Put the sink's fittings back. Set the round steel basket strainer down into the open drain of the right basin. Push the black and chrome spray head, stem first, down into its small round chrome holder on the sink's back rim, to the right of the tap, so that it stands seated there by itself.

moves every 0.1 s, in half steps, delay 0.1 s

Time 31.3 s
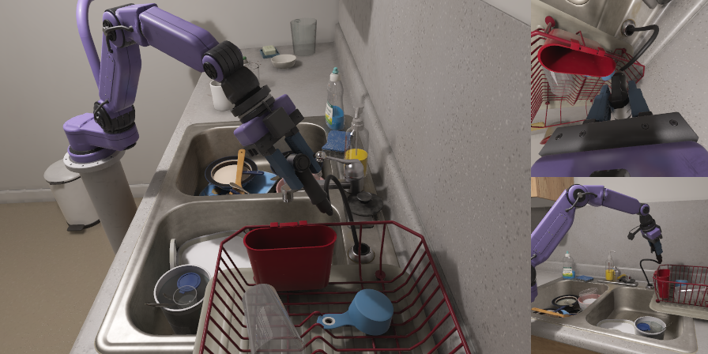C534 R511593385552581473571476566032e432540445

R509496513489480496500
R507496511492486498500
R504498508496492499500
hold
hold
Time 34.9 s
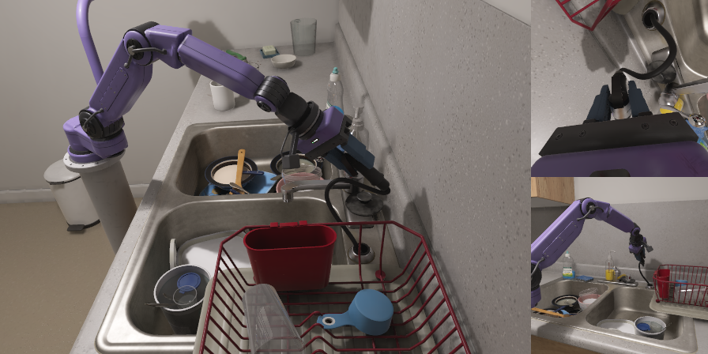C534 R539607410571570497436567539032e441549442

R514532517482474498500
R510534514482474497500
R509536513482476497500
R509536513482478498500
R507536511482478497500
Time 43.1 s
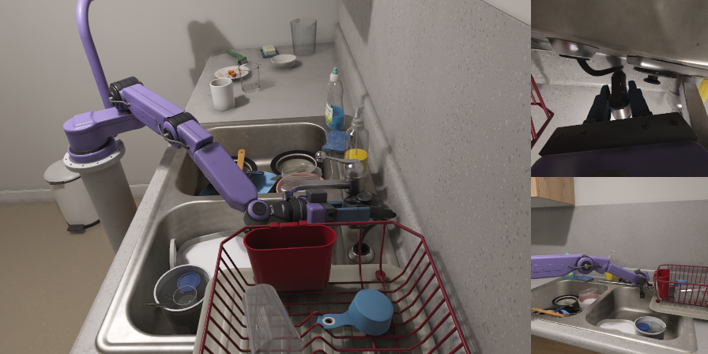C534 R541635411597517520475535591032e446600448

R496506501497498476500
R496506501498498480500
R496506501498498485500
hold
hold
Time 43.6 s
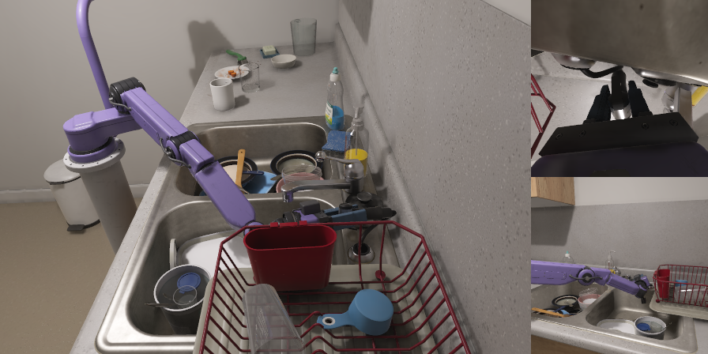C534 R540637411598499521481542589032e445611447

R500500500500500500500
hold
hold
R499502496500502500500
R499504489499506497500
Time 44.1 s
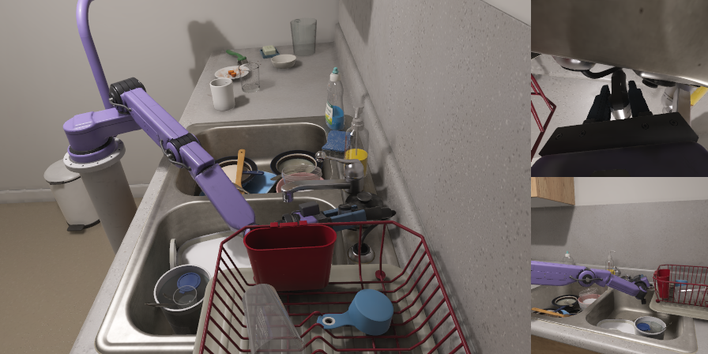C534 R540637411598498521482542589032e445612447

R499504483499510496500
R498504480499514496500
R493502477501516496500
R487500473503516499500
R479494473501514504500
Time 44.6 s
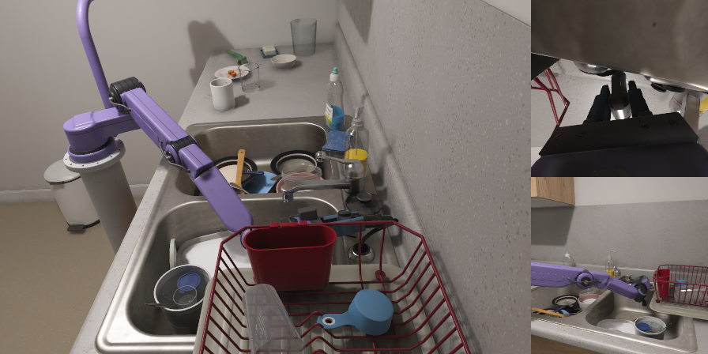C534 R539637406599494510493543590032e444614448

R474488475498512506500
R474488482496512501500
R478494489493510496500
R481498492492510493500
R481500492490508493500
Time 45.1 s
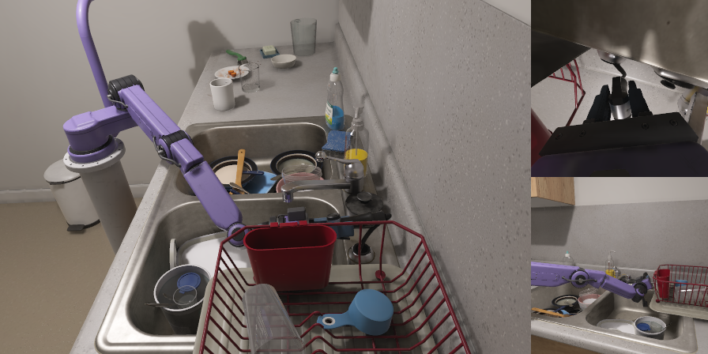C534 R533635401600494499503546589032e439611451

R483502495490508493500
R483500495490510493500
R484502497490510493500
R481504494492508493500
R481504492491508495500
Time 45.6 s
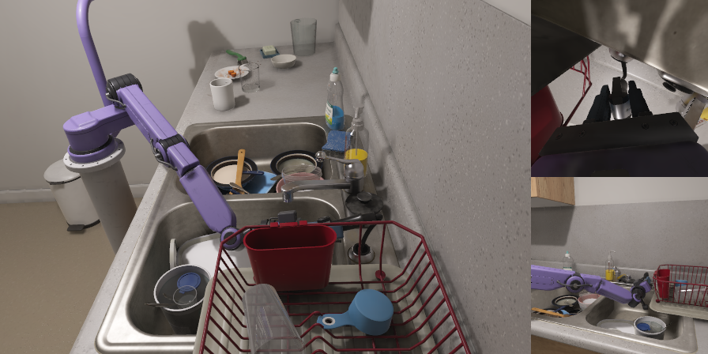C534 R528636399599487491514554583032e436615454

R481506492490510497500
R483508495490510497500
R485506495492508498500
R490502497
R495502496498502499500
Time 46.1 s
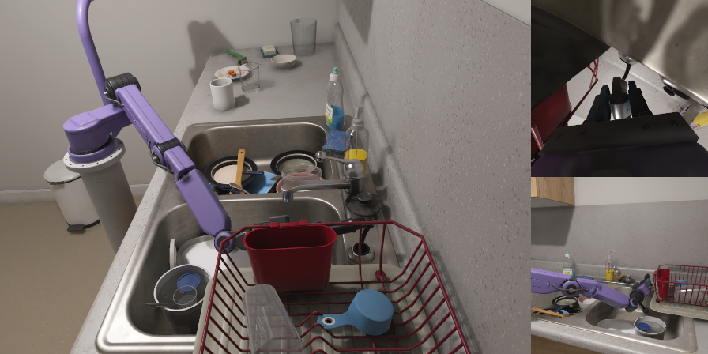C534 R523637398597483485523560577032e433619456

hold
hold
hold
R498500499504500501500
R499502497506500500500
R499504496509500499500
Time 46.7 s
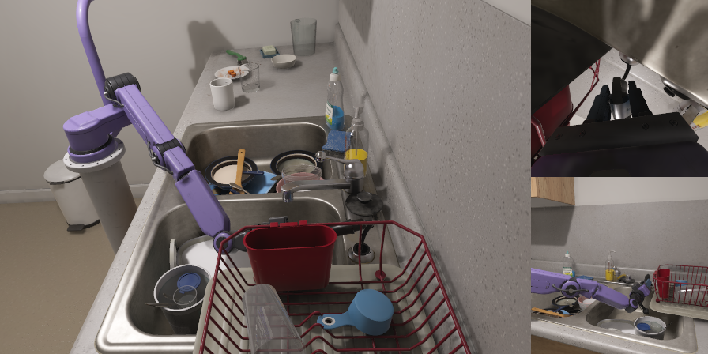C534 R523637397597483484523559577032e432619456

R497506495511500499500
R495506494511502499500
R495504494511502499500
R497504495513500500500
R497504495513500498500
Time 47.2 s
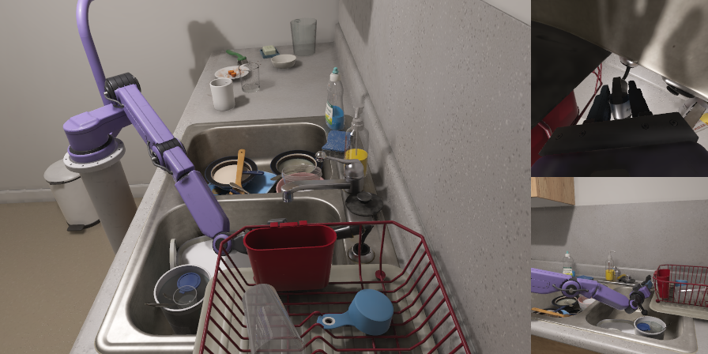C534 R522639396597484482524551582032e432618456

R497506495511500497500
R495506496508500500500
R492506498503502503500
R490508499498502508500
R489508501493502508500
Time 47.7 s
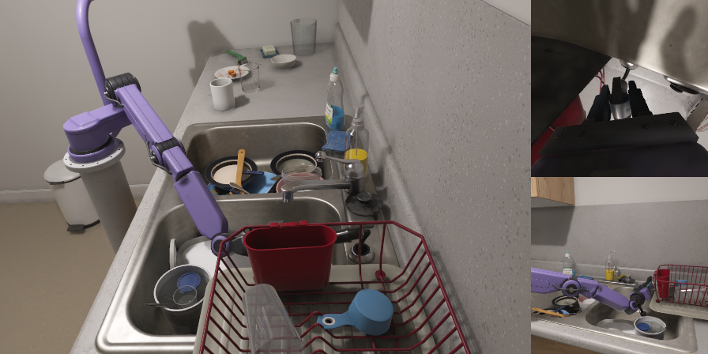C534 R521640395597485480525544586032e432618456

R489508501493502508500
R491508503493502508500
R491506501493502508500
R494504500496502505500
R497502501
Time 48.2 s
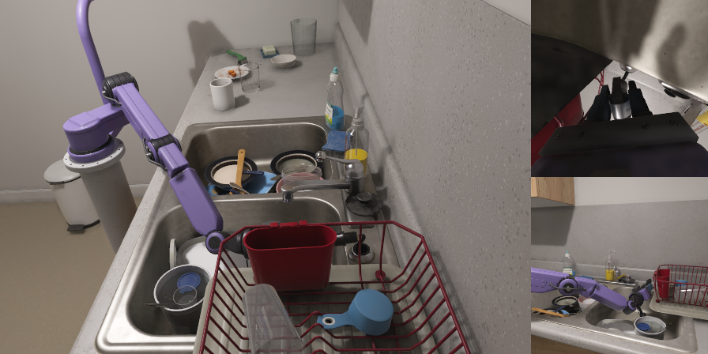C534 R519642395597491479523551583032e430616457

hold
hold
hold
R498502499501500504500
R498504499500500506500
R498506499501500509500
